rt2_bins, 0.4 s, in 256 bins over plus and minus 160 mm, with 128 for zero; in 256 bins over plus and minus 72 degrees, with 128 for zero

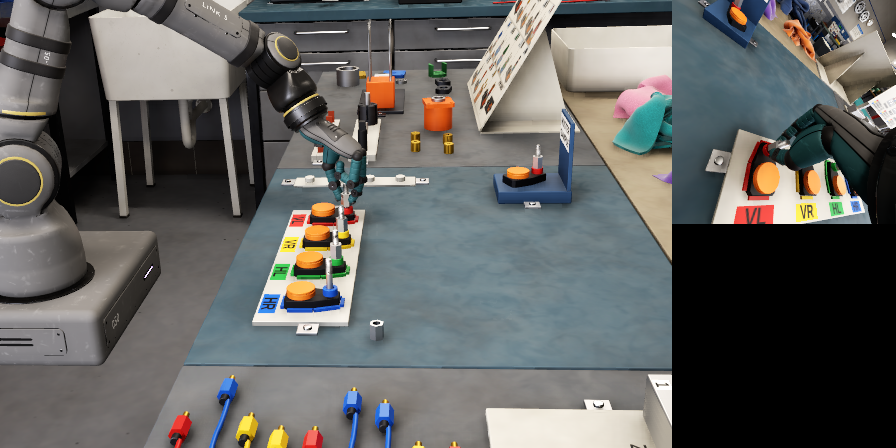R 474 134 45, -1 1 -100, 89 -45 -1, 2, tips 13 30 104, 13 51 105, 5 38 52. Base. Camera 574 -1055 469, -9 93 -37, 100 8 -4

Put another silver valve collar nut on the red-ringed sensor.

0 128 129 128 128 128 53 253 128 128 128 128 128 128 128 128 128 128 128 128
